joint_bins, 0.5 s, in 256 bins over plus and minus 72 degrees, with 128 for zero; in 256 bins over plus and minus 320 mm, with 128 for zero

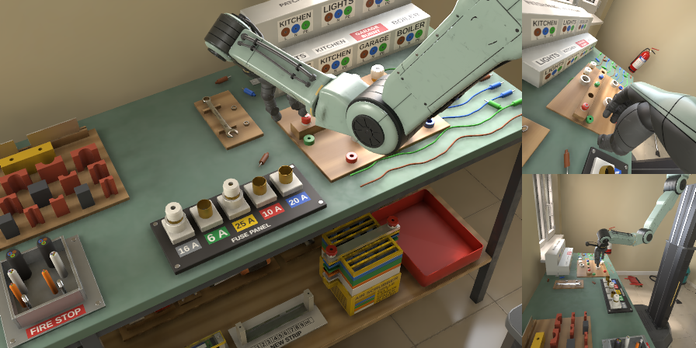R joints -19 24 73 -35 -110 106, 598 56 144, 0 1 -100, -9 -100 0, 36, tips 19 29 149, 31 83 150, 8 83 149, -13 49 80. Torso joints 832. Base. Camera -283 536 975, 64 -29 -71, -47 -88 -6

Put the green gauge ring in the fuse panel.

139 136 100 133 140 145 79 128 128 128 128 128 128 128 128 128 128 128 128 128 128 128 128
